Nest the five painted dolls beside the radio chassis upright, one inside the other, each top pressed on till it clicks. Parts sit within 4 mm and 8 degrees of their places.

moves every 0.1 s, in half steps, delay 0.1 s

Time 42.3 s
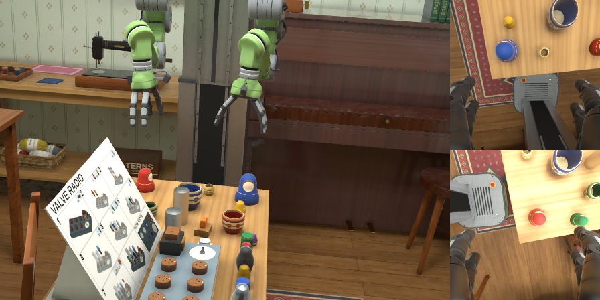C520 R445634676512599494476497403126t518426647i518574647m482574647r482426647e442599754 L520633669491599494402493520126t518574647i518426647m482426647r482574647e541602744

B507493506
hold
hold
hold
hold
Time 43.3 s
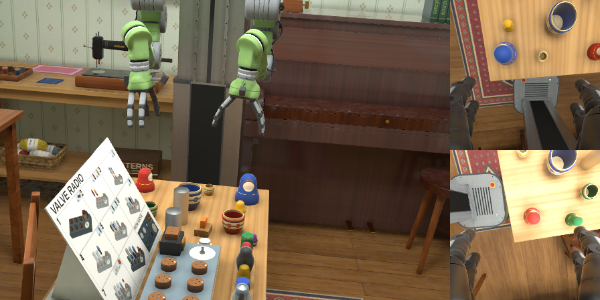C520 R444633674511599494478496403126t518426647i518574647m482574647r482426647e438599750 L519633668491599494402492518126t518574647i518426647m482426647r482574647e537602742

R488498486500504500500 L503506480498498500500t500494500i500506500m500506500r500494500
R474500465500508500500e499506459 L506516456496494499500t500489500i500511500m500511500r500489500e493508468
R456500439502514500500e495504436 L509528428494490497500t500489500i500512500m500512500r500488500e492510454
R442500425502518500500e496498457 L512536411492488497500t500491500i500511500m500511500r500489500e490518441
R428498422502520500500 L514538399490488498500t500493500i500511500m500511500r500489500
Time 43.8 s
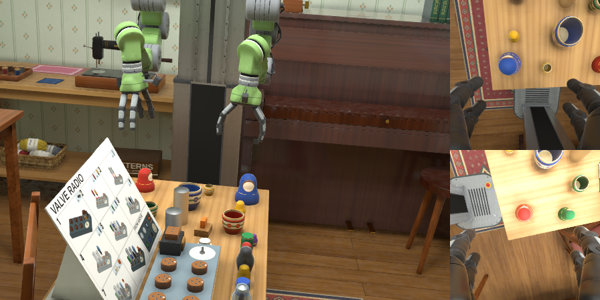C520 R438633665511599494471497404126t518426647i518574647m482574647r482426647e437599742 L520637658493599491401494513109t518563647i518438647m482438647r482562647e536603736

R420498427504522501500e476494419 L514538397488486498500t500495500i500511500m500511500r500489500e495518459
R409498443504526501500 L514538397488486498500t500495500i500511500m500511500r500489500
R401498464502528500500 L514538397489486496500t500494500i500511500m500511500r500489500
R396498494500530500500 L515536395489486496500t500492500i500511500m500511500r500489500
R393498518498530502500 L514538397486486498500t500491500i500512500m500512500r500488500
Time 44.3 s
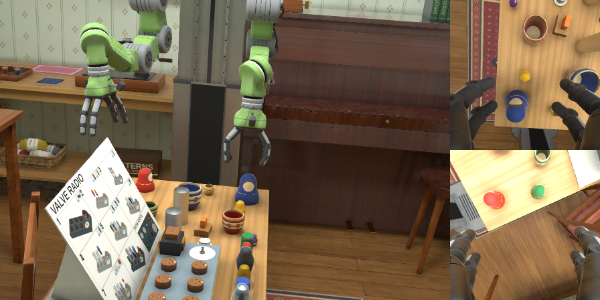C520 R415633650511599495450501413126t518426647i518574647m482574647r482426647e431596724 L524648630497598483400497502082t518553647i518454647m482454647r482546647e534607717

R396498534498530502500 L514538397486486498500t500491500i500512500m500512500r500488500
R399498543500530502500 L514538399486486498500t500491500i500512500m500512500r500488500
R406500546500530502500 L514538397487486496500t500492500i500512500m500512500r500488500
R415500546500528502500e479492513 L514538397489486496500t500490500i500511500m500511500r500489500
R434500539502522500500 L514536399488488498500t500488500i500506500m500506500r500494500
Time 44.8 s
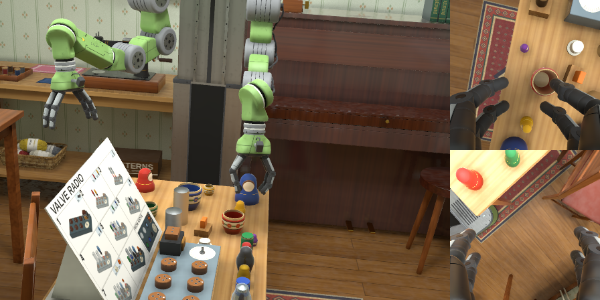C520 R389633659509599491429500430126t518426647i518574647m482574647r482426647e423597725 L528659602502597475401500489051t518539647i518472647m482472647r482528647e532608697

R456498529502516500500 L514534407488488498500t500488500i500504500m500504500r500496500
R479498515 L511528429488490498500t500498499i500503499m500503499r500497499
R493498507500502502500 L506518452490494498500t500492498i500514496m500514496r500486496
L504508476t500497500i500501500m500501500r500499500
Lt500496501i500497501m500497501r500503501
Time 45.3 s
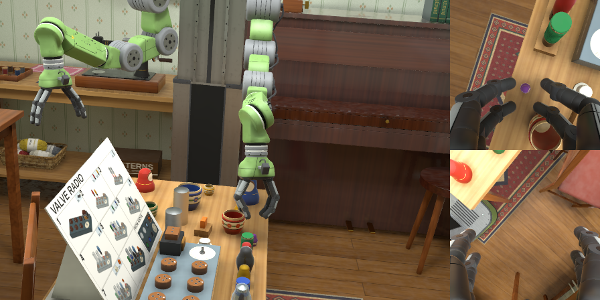C520 R380633664508599491422501437126t518426647i518574647m482574647r482426647e421596727 L530666582506595469402500481026t518526646i518483645m482483645r482517645e532604680

Lt500498501
hold
Lr500501500
hold
L500508500
L501524496
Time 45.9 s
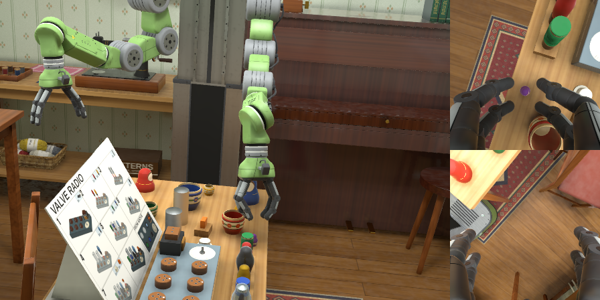C520 R380633664508599491423501437126t518426647i518574647m482574647r482426647e421596727 L530666582506594468402500481029t518522647i518478647m482478647r482522647e532604679

L502540490500498500500
L504552487
L504552491t500494500i500505500m500505500r500495500
L503544496
R502498502 L500528500t500494500i500505500m500505500r500495500
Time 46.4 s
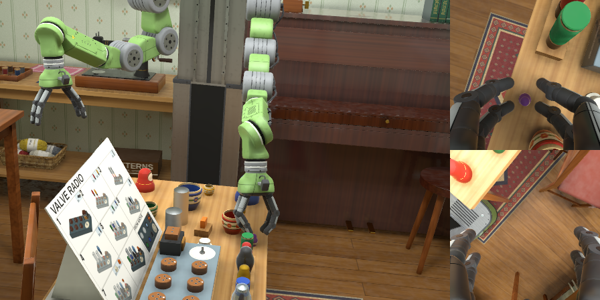C520 R380633664508599491423501437126t518426647i518574647m482574647r482426647e421596727 L531677579507595468402500480027t518521647i518478647m482478647r482522647e531603675

Lt500494500i500505500m500505500r500495500
Lt500494500i500505500m500505500r500495500
Lt500494500i500505500m500505500r500495500
Lt500494500i500505500m500501500r500499500
Lt500494500i500505500
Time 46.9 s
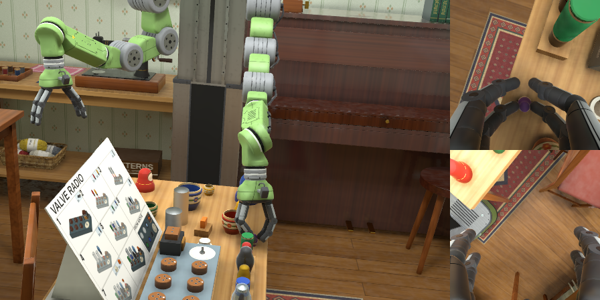C520 R380633664508599491423500437126t518426647i518574647m482574647r482426647e421596727 L530680579507594468402500480009t518511647i518486647m482485647r482515647e531604674

Lt500495500i500506500
Li500506500
Li500506500
Lt500496498i500505498m500507498r500493498
Li500505497
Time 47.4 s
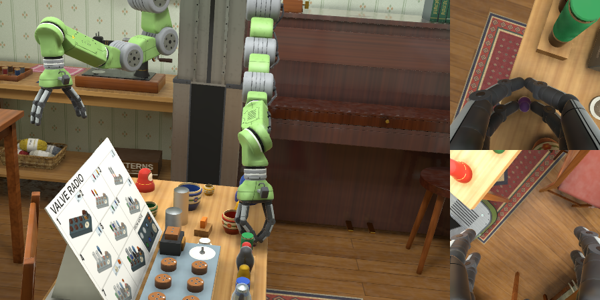C520 R380633664508599491423501437126t518426647i518574647m482574647r482426647e421596727 L530680579507594468402500480000t518506648i518492648m482484647r482515647e531604674

hold
Li500504497m500506498r500494498
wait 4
L501498504
hold
L501498504
hold
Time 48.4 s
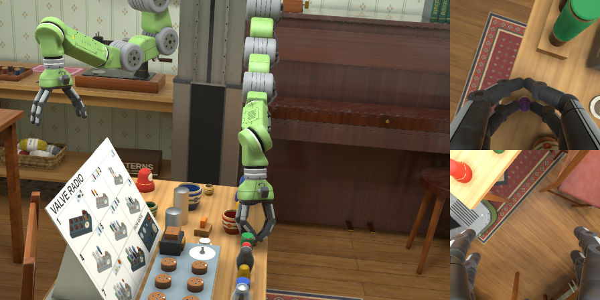C520 R380633664508599491423501437126t518426647i518574647m482574647r482426647e421596727 L531680579507594468402500480000t518504647i518492646m482485647r482514647e531604675

hold
L502494502
L500478502i500504499
L499456504500502500500t500498499
L494432513t500498498i500504498
L488422532
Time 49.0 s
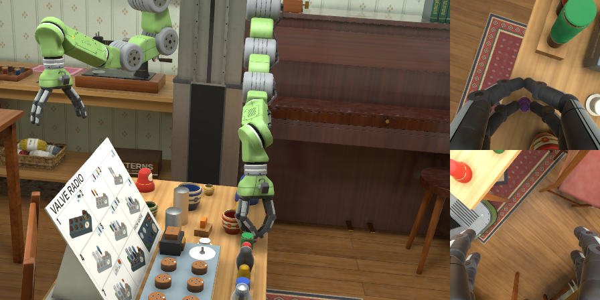C520 R380633664508599491423501437126t518426647i518574647m482574647r482426647e421596727 L530676579507594468402500481000t518504647i518491647m482485647r482514647e531604676

L478432557500504500500
L468454580502508500500
L463478593502510500500
L461494597502510500500
L460506599502510500500
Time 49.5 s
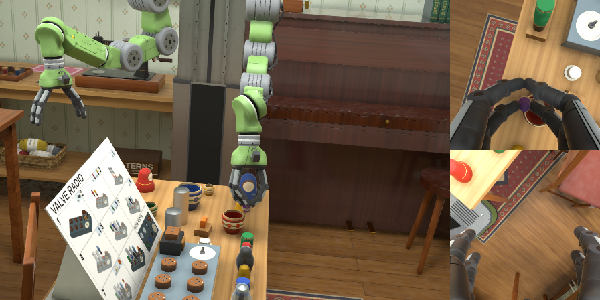C520 R380633664508599491423501437126t518426647i518574647m482574647r482426647e421596727 L524662595505594467401500486000t518505646i518492646m482485647r482514647e530609692

L458508598502510500500
L458508600502510500500
L460506601502510500500
L460506599502510500500i500503499
L460506599502510500500
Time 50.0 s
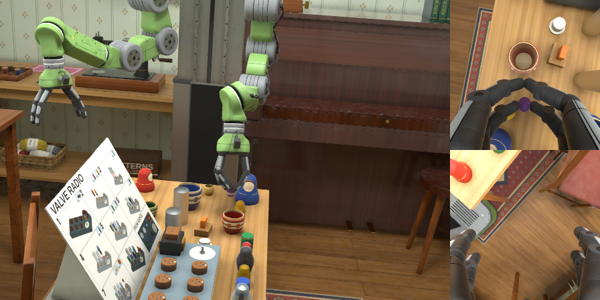C520 R380633664508599491423501437126t518426647i518574647m482574647r482426647e421596727 L513663620502594467400500495000t518505646i518492646m482485647r482514647e531615715

L460508599502510500500
L460506599502510500500
L461506595502510500500t500498499
L464506587502508500500
L474506568500506500500
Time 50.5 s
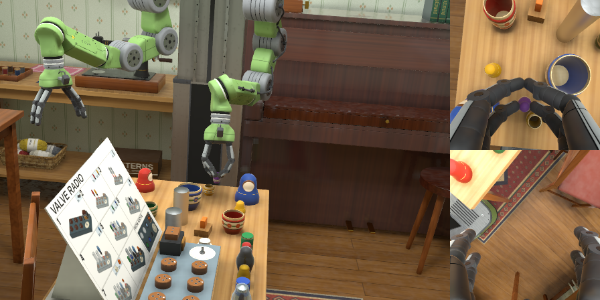C520 R380633664508599491423501437126t518426647i518574647m482574647r482426647e421596727 L503664645499594467400500504000t518505646i518492646m482485647r482514647e537616735

L483506548500504500500
L491504527
hold
hold
hold
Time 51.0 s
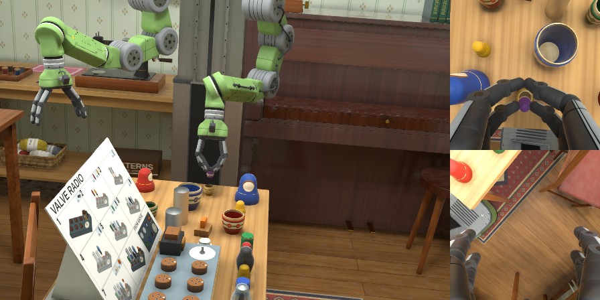C520 R380633664508599491423501437126t518426647i518574647m482574647r482426647e421596727 L498665656498594467400500507000t518505646i518492646m482485647r482514647e541616741

L500516502502500502500
L500532502
L500542502
L500544502
L502538502t500503500i500498499m500502498r500498498
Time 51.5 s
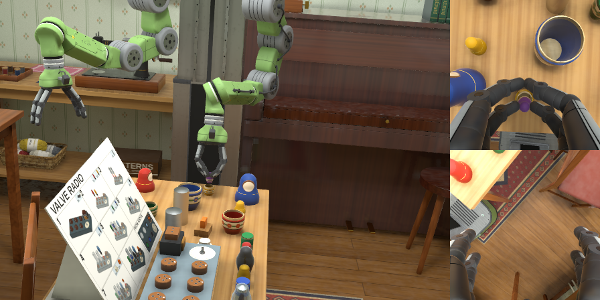C520 R380633664508599491423501437126t518426647i518574647m482574647r482426647e421596727 L498671656497595468400500506000t518505646i518492646m482485647r482514647e541617741

L502526502t500513501i500489500m500495499r500505499
L502512502t500519501i500484501m500491500r500509500
Lt500516500i500485501m500491500r500510500
Lt500509500r500507501
Lt500503500i500497500r500503500
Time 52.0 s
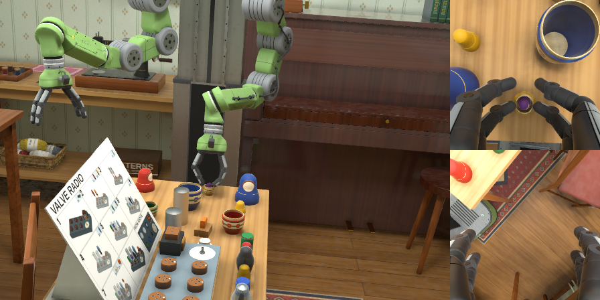C520 R380633664508599491423501437126t518426647i518574647m482574647r482426647e421596727 L498677656497595468400499507028t518522647i518478647m482478647r482522646e541618741

hold
hold
L500476500t500499500
L501456492
L509454459
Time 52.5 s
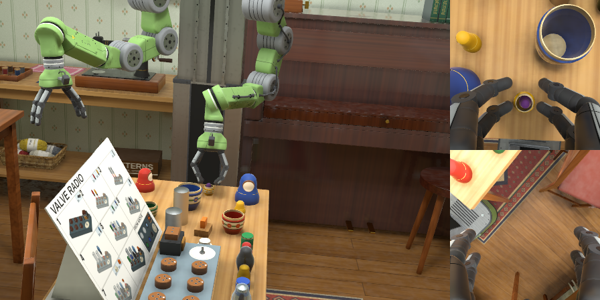C520 R380633664508599491423501437126t518426647i518574647m482574647r482426647e421596727 L498674656497595468400499507033t518525647i518475647m482475646r482524646e541618741

L519466426
L540482410
L562500415
L581512433500502498500
L587514455
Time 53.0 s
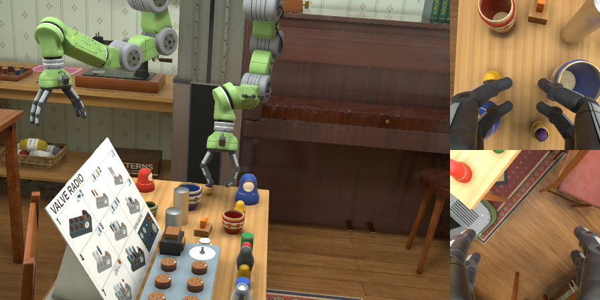C520 R380633664508599491423501437126t518426647i518574647m482574647r482426647e421596727 L507669637497595468400499507033t518524647i518475647m482475646r482525646e535618730

L576512475
L555510487
L529504495
L510500500
hold
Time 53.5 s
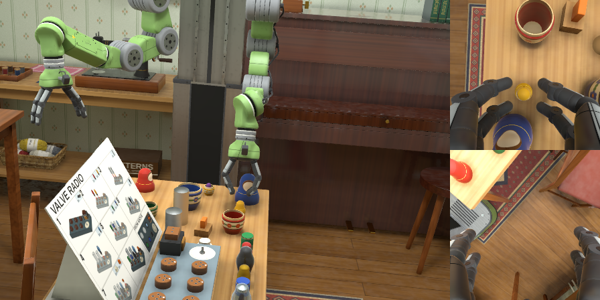C520 R381633664508599491423500437126t518426647i518574647m482574647r482426647e421596727 L522672631497595468400499508033t518524647i518475647m482475646r482525646e534618727

hold
L501518492500498500500
L502536486
L502544488500498500500
L501536494t500497500i500503500m500502500r500497500
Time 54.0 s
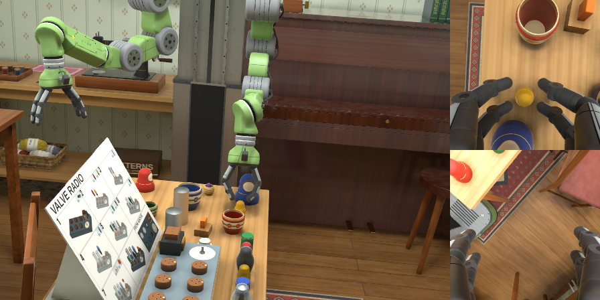C520 R380633664508599491423501437126t518426647i518574647m482574647r482426647e421596727 L522676629498595469400500507033t518524647i518475647m482475646r482525646e534619725

L500522500t500495500i500505500m500504500r500495500
L502510502t500495500i500505500m500504500
Lt500496500i500505500m500504500r500495500
Lm500504500
Lt500494498i500509497m500509497r500491497
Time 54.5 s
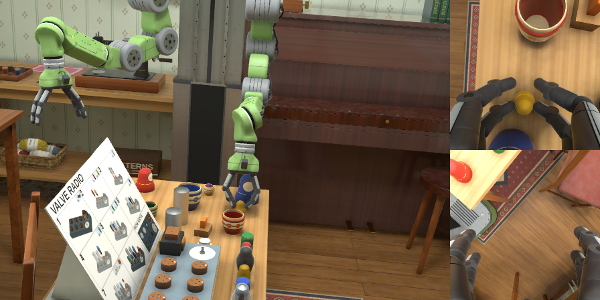C520 R380633664508599491423501437126t518426647i518574647m482574647r482426647e421596727 L522681628498595468400500506021t518518646i518481647m482479646r482519647e534620725

Lt500488495i500518493m500518493r500482493
Lt500485493i500521490m500523490r500477489
Lt500505502i500494503m500501501r500500501
Lm500501501r500500501
hold
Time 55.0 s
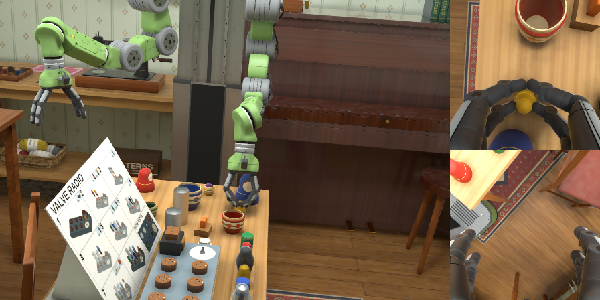C520 R380633664508599491423501437126t518426647i518574647m482574647r482426647e421596727 L522681628498595468400500506004t518512644i518492643m482481646r482518646e534620725

Lm500503500
L500494502r500498500
L499476504m500503500
L491456506m500503500
L469442517500498500500m500504499r500497499
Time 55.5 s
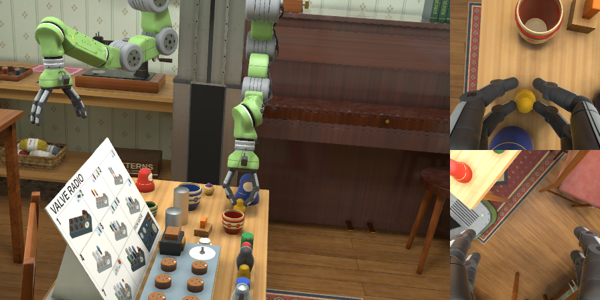C520 R380633664508599491423501437126t518426647i518574647m482574647r482426647e421596727 L522678629498595468400500506018t518517646i518483647m482481647r482519648e534619725

L444438529500494500500r500496499
L429450546500492500500
L424464560500492500500
L434480576500492500500m500504498r500495498
L446490588502490500500
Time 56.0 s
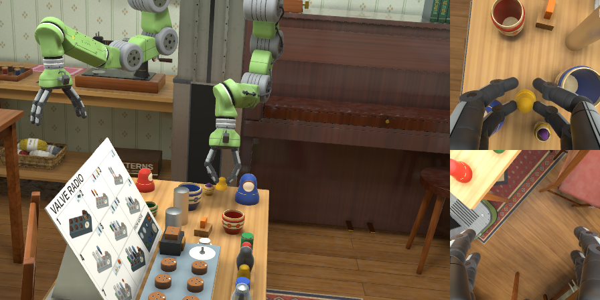C520 R380633664508599491423501437126t518426647i518574647m482574647r482426647e421596727 L506665639500594467400500501018t518517646i518483647m482482647r482519647e534617730

L463504593502490500500
L476510587502492500500m500505498r500495498
L488514569
L494510546502496502500
L498506522
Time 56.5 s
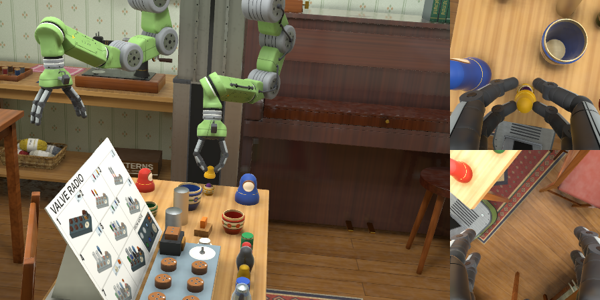C520 R380633664508599491423501437126t518426647i518574647m482574647r482426647e421596727 L499666660503595468400501494018t518517646i518483647m482482647r482518647e542616741

Lr500495499
Lm500506498
Lr500494498
Lr500494498
L502500500
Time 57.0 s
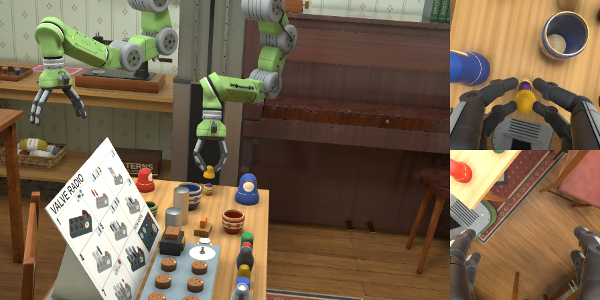C520 R380633664508599491423501437126t518426647i518574647m482574647r482426647e421596727 L498667661502595468400500493018t518517646i518483647m482482647r482518647e543616742

L502508488r500494498
L505518474500502500500m500506498
L504528476m500507498r500493498
L502532486
L501530496
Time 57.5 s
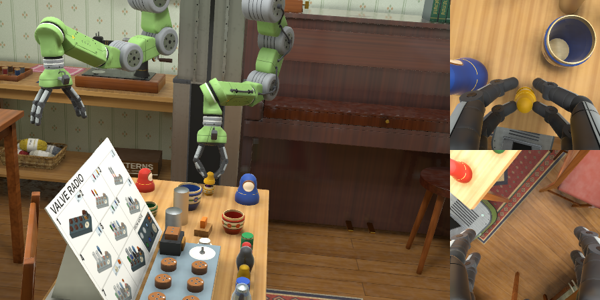C520 R380633664508599491423501437126t518426647i518574647m482574647r482426647e421596727 L499671657502595469400500494018t518517646i518483647m482482647r482518647e541618740

L502524502
L502518502
L502518502
L502514500m500507499
L502508502r500493499
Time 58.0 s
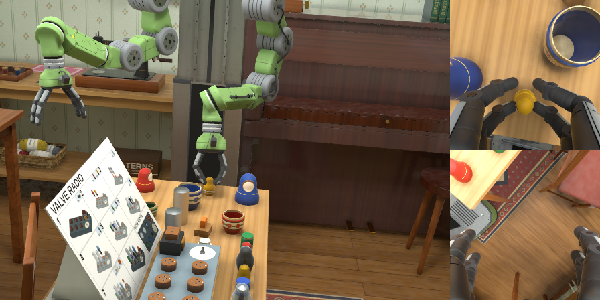C520 R380633664508599491423500437126t518426647i518574647m482574647r482426647e421596727 L498676657502595468400500494018t518517646i518483647m482482646r482518646e541619740

L504488501
L500466500
L478446498498502500500
R502498502 L451436500500504500500
L423452497500508500500m500508497
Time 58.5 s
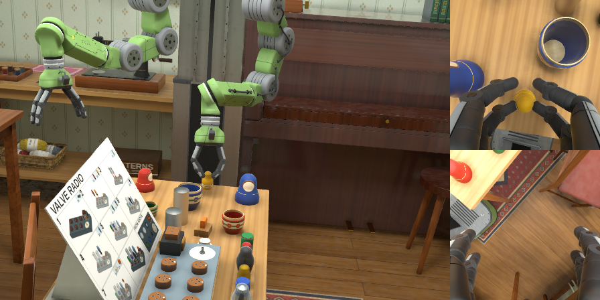C520 R380633664508599491423501437126t518426647i518574647m482574647r482426647e421596727 L495669656502595468400500495018t518517646i518483647m482482647r482518647e540618739

L402476493500510500500r500492497
L392490481500512500500
L396492467500512500500
L407492449500514500500
L421490431500514502500m500508497
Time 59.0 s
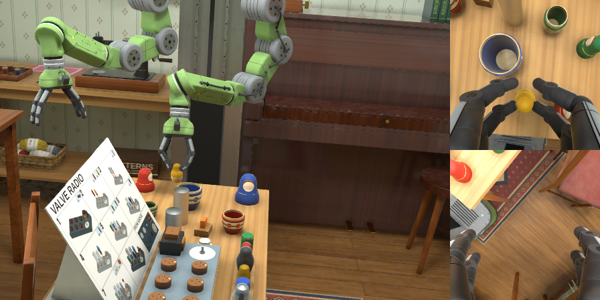C520 R380633664508599491423500437126t518426647i518574647m482574647r482426647e421596727 L470664651500595468400501505018t518517646i518483647m482482647r482517647e528617725

L440490412500514502500
L461490400500514502500
L478490395500512502500
L490492399499510504500m500508497r500492497
L496492418499508504500
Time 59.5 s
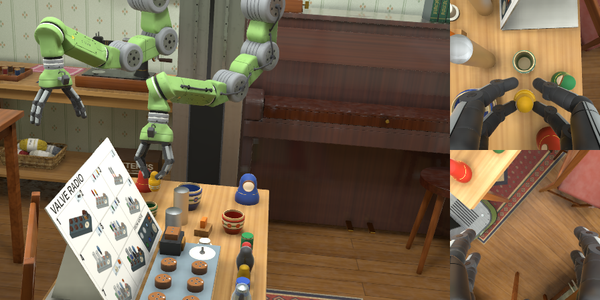C520 R380633664508599491423500437126t518426647i518574647m482574647r482426647e421596727 L457662627496595469401501516018t518517646i518483647m482482647r482517647e511611706

L500494443498506502500
L503496470498504502500
L504498491r500492497
Lm500508496
hold
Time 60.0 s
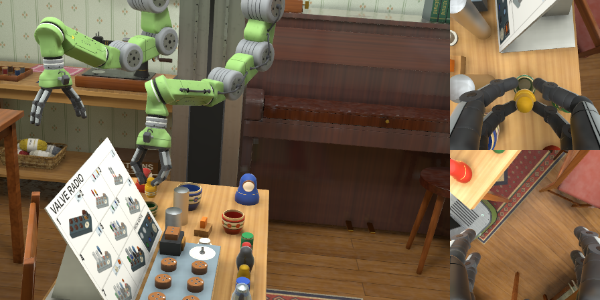C520 R380633664508599491423501437126t518426647i518574647m482574647r482426647e421596727 L456661616494595469402500520018t518517646i518483647m482482647r482517647e507607697

Lm500509497
hold
hold
L504498501
hold
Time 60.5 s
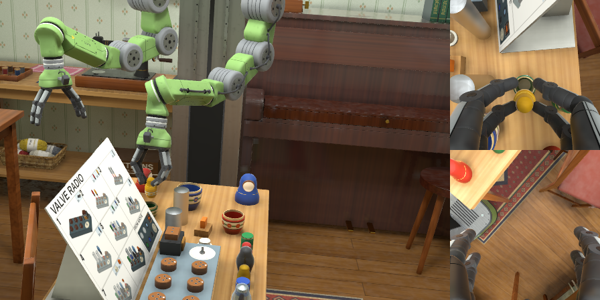C520 R380633664508599491423501437126t518426647i518574647m482574647r482426647e421596727 L456661616494595469402500520018t518517646i518483647m482482646r482517647e508607697

hold
hold
L498514487
L496530475
L498544477
L500550490t500503500i500496500m500506498r500495497
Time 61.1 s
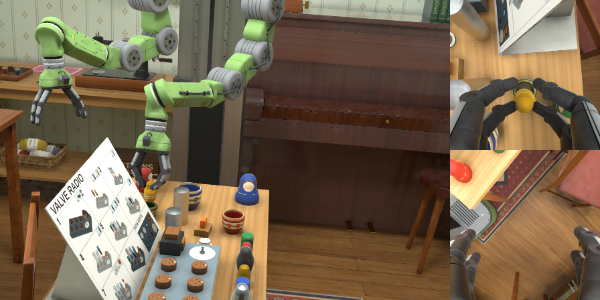C520 R380633664508599491423501437126t518426647i518574647m482574647r482426647e421596727 L456664614494595469402500520018t518517646i518483647m482482646r482517647e506607694

L502546498t500509500i500491500m500500498r500502498
L504534503t500512500i500488500m500494499r500507498
L504518503t500509500m500492499r500509499
Lm500491500r500509500
Lm500493501r500506502
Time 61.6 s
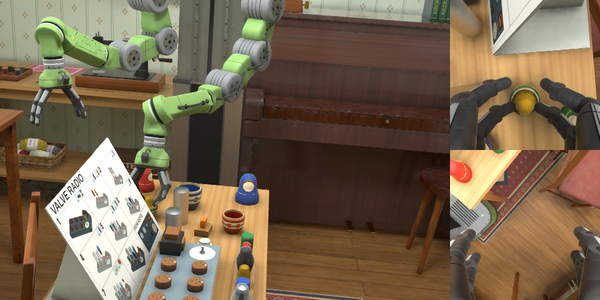C520 R380633664508599491423501437126t518426647i518574647m482574647r482426647e421596727 L455674612494595469402500520040t518529647i518473647m482478645r482523645e506608693

Lm500495501
Lr500502501
L502498502
hold
hold
L502498502
hold
L502498502
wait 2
